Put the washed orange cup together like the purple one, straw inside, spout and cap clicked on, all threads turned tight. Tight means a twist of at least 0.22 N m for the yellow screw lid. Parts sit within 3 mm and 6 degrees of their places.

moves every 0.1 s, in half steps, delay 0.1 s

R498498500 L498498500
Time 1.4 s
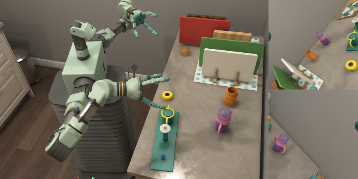C546 R510709455598514511512488402142t500418647i571541647m429541647e407731404 L500725585556516419418514445142t500582647i571459647m429459647e465768678

R496494500 L498494500
R496486500e500486500 L498486500e502488500
R496472500e500472500 L496472500e500476500
R498456500e502458500 L496458500e498462500
R498444500e502446502 L496446502e502450500
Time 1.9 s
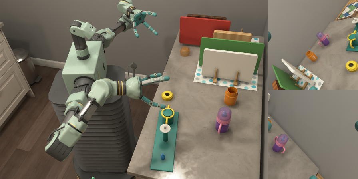C546 R510707455598514511513488402142t500418647i571541647m429541647e406729404 L500723585556516419418514445142t500582647i571459647m429459647e465766678

R498438500e498440504 L498438502e506444497
R496440500e498442504 L498440500e506446497
R496446500e498446502 L498444500e504448498
R496452500e502452500 L498452500e500454500
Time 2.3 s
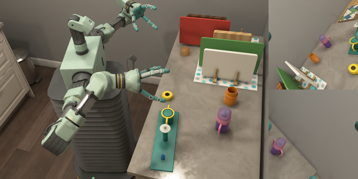C546 R510697455598514511513488402142t500418647i571541647m429541647e406719404 L500713585556516419418514445142t500582647i571459647m429459647e466756678

R498452500e502450500 L498450500e500454500
R498448500e502450500 L496450500e500454500
R498450500e502450500 L496450500e500454500
R496450502e502450500 L496450500e500454500
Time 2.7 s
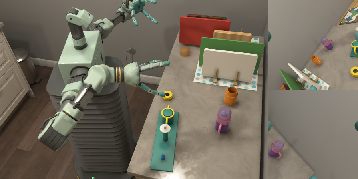C546 R510688455598514511513488402142t500418647i571541647m429541647e406710404 L500704585556516419418514445142t500582647i571459647m429459647e466747678

R496450502e502450500 L498450500e500452500
R496448500e500448500 L498448500e500452500
R498448500e502448500 L498448500e500452500
R498446500e500446500 L496446502e500450500
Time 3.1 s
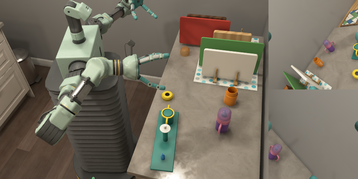C546 R510680455598514511513488402142t500418647i571541647m429541647e406702404 L500695585556516419418514445142t500582647i571459647m429459647e466739678

R496446500e502448500 L496448500e502452500
R496448500e500450500 L496450500e500454500
R496454500e502456498 L498456500e498458500
R498466500e504466496 L498466500e494468501
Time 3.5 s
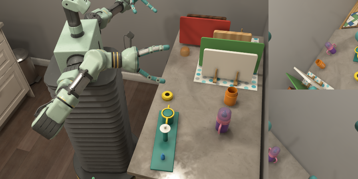C546 R510670455598514511513488402142t500418647i571541647m429541647e406692404 L500686585556516419418514445142t500582647i571459647m429459647e466729678

hold
hold
hold
hold
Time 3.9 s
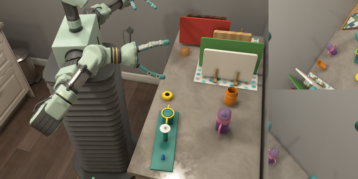C546 R510666455598514511513488402142t500418647i571541647m429541647e407688404 L500682585556516419418514445142t500582647i571459647m429459647e465725678

hold
L496494502
hold
B501500495
R496496500 B502500485
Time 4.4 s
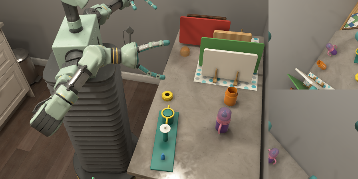C546 R510666455598514511513488402142t500418647i571541647m429541647e407688404 L500682585556516419417514445142t500582647i571459647m429459647e465725678

B505500472
B507501459
B509501448
B510500438
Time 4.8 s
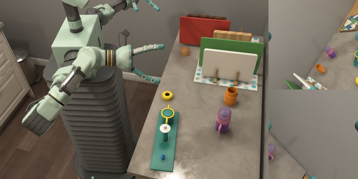C546 R504666448599514504506488401142t500418647i571541647m429541647e398688404 L504682578551516415414514451142t500582647i571459647m429459647e476725673

B512500430
B513500423
B514501420
B514500418
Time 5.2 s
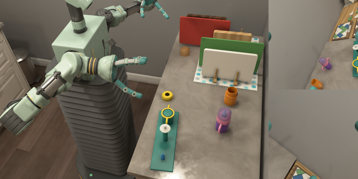C546 R489666430598514485487488402142t500418647i571541647m429541647e376688408 L513682558533516407406514469142t500582647i571459647m429459647e503725657

B514500419
B513500422
B512501427
B511500434
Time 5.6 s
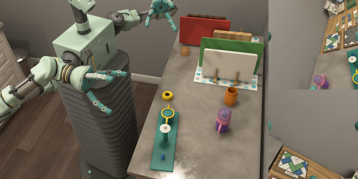C546 R466666414592514463465488407142t500418647i571541647m429541647e350688418 L519682533511516402401514491142t500582647i571459647m429459647e532725632

B510500443
B508500454
B506501465
B504500478
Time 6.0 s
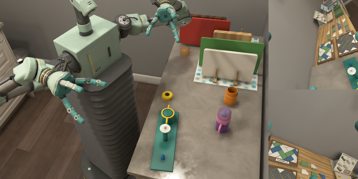C546 R446666405584514448450488415142t500418647i571541647m429541647e334689428 L518682514495516401401514507142t500582647i571459647m429459647e548725609

hold
hold
hold
hold
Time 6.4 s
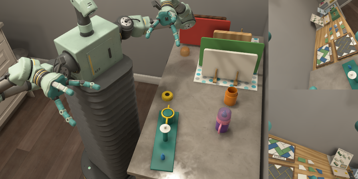C546 R442666403582514445446488417142t500418647i571541647m429541647e330689431 L518682509491516402402514511142t500582647i571459647m429459647e551725603

hold
hold
L522486498501498512500t500495500i495503500m505503500
L548474493503496524500t500488500i489506500m511506500
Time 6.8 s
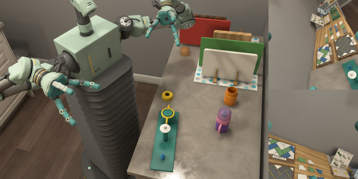C546 R442666404582514445446488417142t500418647i571541647m429541647e330688431 L518682510491516402402514511142t500582647i571459647m429459647e551725603

L582462481505492542500t500488500i490506500m510506500
L603468469508490555500t500491500i491505500m509505500
L594510456515486563500t500494500i490506500m510506500
L567566450521482564500t500495500i490506500m510506500
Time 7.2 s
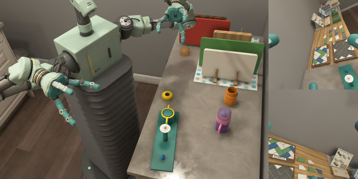C546 R442666404582514445446488417142t500418647i571541647m429541647e330688431 L530677506491517402401492508121t500569647i559466647m441466647e552724600

L526612457527478561500t500495500i491505500m509505500e495544490
L495630468531476559500t500493500i490506500m510506500e492548497
L474632483536472554500t500492500i492505500m508505500e494536497
L466630488540470550500t500492500i496502500m504502500
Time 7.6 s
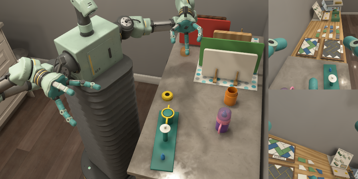C546 R442666403582514445446488417142t500418647i571541647m429541647e330688431 L539693498494529405411455492097t500561647i547473647m453473647e552730598

L467624492543466546500t500491500i497501500m503501500
L467622492545464541500t500501500i499500500m501500500
L469616491548460537500t500495500i487508498m513508498
L467612494548458531500t500497500i499501500m501501500
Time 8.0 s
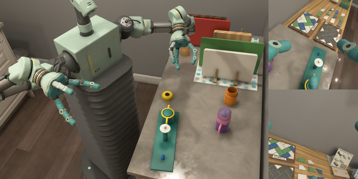C546 R442666404582514445446488417142t500418647i571541647m429541647e330688431 L533717496500551414432437462084t500552647i542475647m458475647e552733596

L467608495549454527500i502499500m498499500
L468608497547452523500t500498499
L467610495547448521500
L465614496542446520500t500499500
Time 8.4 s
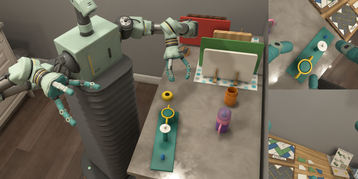C546 R442666403582514445446488417142t500418647i571541647m429541647e330688431 L528738495510575435458443429079t500549647i541477647m460477647e555730584

L464620498536442518500e501504413
L464624500528440519500e496504430
L466624502518442518500e495512450
L468616503508446517500e492518465
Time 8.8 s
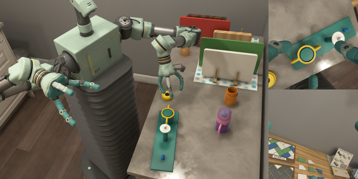C546 R442666403582514445446488417142t500418647i571541647m429541647e330688431 L522760495518589459493459409079t500548647i541476647m459476647e555731569

L472600505502454514500e494522479
L477580507499464512500e494516485
L487548505499476508500e497510492
hold
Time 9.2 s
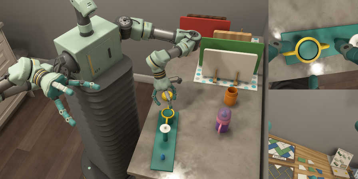C546 R442666403582514445446488417142t500418647i571541647m429541647e330688431 L517779495521592468524463410079t500548647i541476647m459476647e554734563

L498502502
hold
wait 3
L499496506
hold
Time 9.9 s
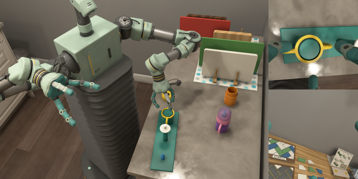C546 R442666403582514445446488417142t500418647i571541647m429541647e330688431 L516782495521593469529464411079t500548647i541476647m459476647e554734563

hold
L500496502
hold
hold
L500506500509500505500e504494496
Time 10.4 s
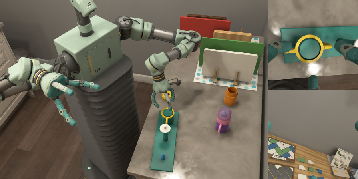C546 R442666403582514445446488417142t500418647i571541647m429541647e330688431 L516782495521593469529464411079t500548647i541476647m459476647e554734563

L504516498517500512500e501488488
L507530491528500519500e497494476
L509538487537500524500e497502470
L507542487537500526500
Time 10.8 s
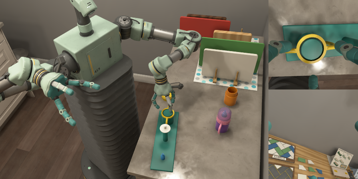C546 R442666404582514445446488417142t500418647i571541647m429541647e330688431 L517786494513597480531477408079t500548647i541476647m459476647e554733561

L505540489533500525500
L504538496522500516500
L502536500t500496500i496502500m504502500
L500526504504500502500t500495500
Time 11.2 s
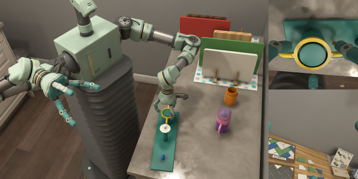C546 R442666403582514445446488417142t500418647i571541647m429541647e330688431 L518793493500600499533499406079t500548647i541476647m459476647e552735555

Lt500495500i496503500m504503500
Lt500495500i496503500m504503500
Lt500495500i496503500m504503500
Lt500495500i495502500m504502500
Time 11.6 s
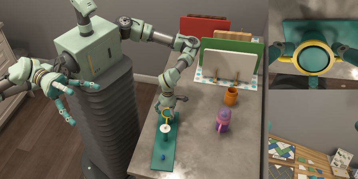C546 R442666404582514445446488417142t500418647i571541647m429541647e330688431 L518796493500600500533500406067t500541647i536479647m464479647e552737555

Lt500499500i499500500m501500500
Lt500493498i491505498m510505498
Lt500486496i482511494m518511494
Lt500481494i477514491m524514491
Lt500482495i477513492m523514492
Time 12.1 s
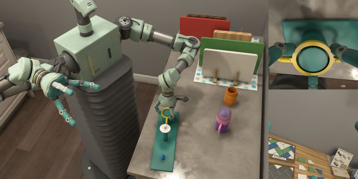C546 R442666403582514445446488417142t500418647i571541647m429541647e330688431 L518796493500600500533500406063t500539646i535480646m465480646e552737555

hold
hold
L500474502
L500448502
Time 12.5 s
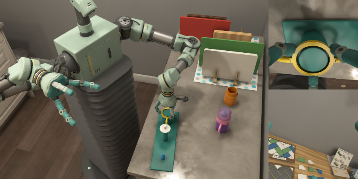C546 R442666403582514445446488417142t500418647i571541647m429541647e330688431 L518796493500600500533500406062t500538646i534481646m466480646e552737555

L502424504
L509418507498500498500
L536418516491502493500
L567424527482506484500
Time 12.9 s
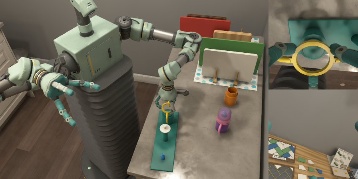C546 R442666403582514445446488417142t500418647i571541647m429541647e330688431 L519784493501600499533499406062t500538646i534481646m466480646e553730554

L603436541471508471500
L624448551465508457500
L639462555467508453500
L643472553477508454500
